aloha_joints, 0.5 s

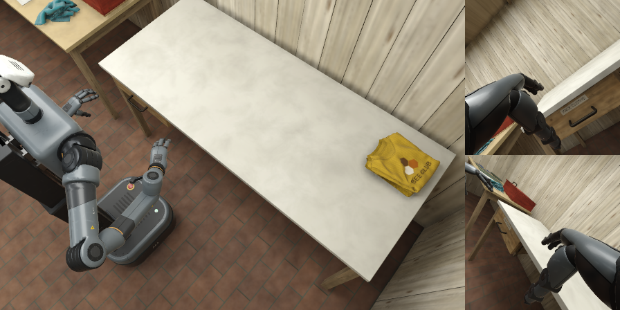R joints -67 61 7 137 -45 17 77, 298 -229 922, 32 27 -91, 69 59 42, 96, tips 17 -13 122, 29 106 123, 6 107 124, -18 107 121. L joints -39 83 -49 144 91 71 -56, 272 268 862, 71 1 -70, -70 0 -71, 96, tips 17 13 122, 29 -104 124, 6 -107 125, -18 -107 121. Torso joints 684. Base. Camera 57 -928 2230, 30 32 -90, 67 -75 -4
[-0.676, 1.453, -0.861, 2.506, 1.592, 1.248, -0.985, 1.00, 0.017, 0.013, 0.122, 0.029, -0.104, 0.124, 0.006, -0.107, 0.125, -0.018, -0.107, 0.121, -1.164, 1.059, 0.117, 2.385, -0.784, 0.296, 1.343, 1.00, 0.017, -0.013, 0.122, 0.029, 0.106, 0.123, 0.006, 0.107, 0.124, -0.018, 0.107, 0.121, 0.684, 0.000, 0.000, 0.000]

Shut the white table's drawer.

done
